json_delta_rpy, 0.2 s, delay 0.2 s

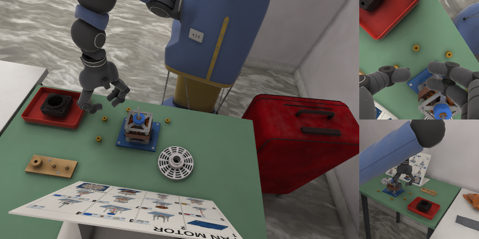R 608 -241 107, -1 1 -100, -84 54 1, 25, tips 0 -25 157, 15 23 159, -15 23 159. Base. Camera 1002 61 688, -60 -7 -80, -29 95 13

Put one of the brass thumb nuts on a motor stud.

{"arm": {"position": {"x": -0.6, "y": -9.5, "z": -30.0}, "rotation": {"roll": 0.0, "pitch": -0.2, "yaw": 3.1}, "grip": 0.19}}
